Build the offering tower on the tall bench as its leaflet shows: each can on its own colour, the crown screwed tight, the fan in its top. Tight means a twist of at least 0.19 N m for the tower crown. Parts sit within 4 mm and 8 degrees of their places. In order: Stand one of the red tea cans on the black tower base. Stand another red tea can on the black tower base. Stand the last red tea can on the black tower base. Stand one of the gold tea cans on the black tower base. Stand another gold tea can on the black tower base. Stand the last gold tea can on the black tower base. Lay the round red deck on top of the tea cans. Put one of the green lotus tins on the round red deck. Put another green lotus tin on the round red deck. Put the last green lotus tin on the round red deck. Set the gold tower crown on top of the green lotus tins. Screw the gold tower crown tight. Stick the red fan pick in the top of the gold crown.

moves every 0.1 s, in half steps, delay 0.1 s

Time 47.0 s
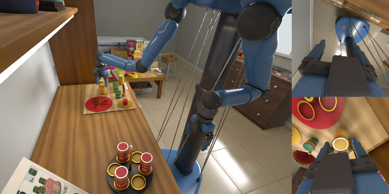C532 R424640507501600500407501537071e500585486 L568631369500600500455500589094e640573405

R500520500
R500508500
hold
hold
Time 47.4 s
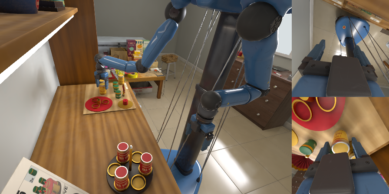C532 R424644507501600500407500537071e500585485 L568631369500600500455500589094e640573405

R500500500499500502466
hold
hold
hold
hold
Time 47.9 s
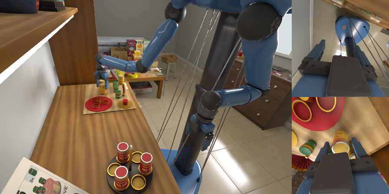C532 R424644507500600500407500537066e501585486 L568631369500600500455500589094e640573405

hold
hold
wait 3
R501486498502500501500
R502468497502502504500
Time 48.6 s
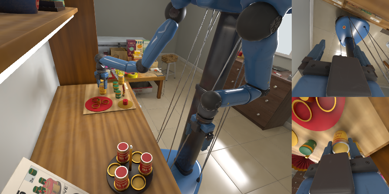C532 R424644507500600500407500537049e501585486 L568631369500600500455500589094e640573405

R512448486501504506500
R522434469501506506500
R535434446502506508500
R547442428502506508500
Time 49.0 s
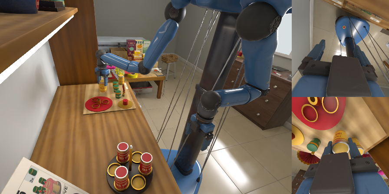C532 R426634504496600501408496540049e505587483 L568631369500600500455500589094e640573405

R554454418499506509500
R554462413497506508500
R555468409496506507500
R554474406496504507500
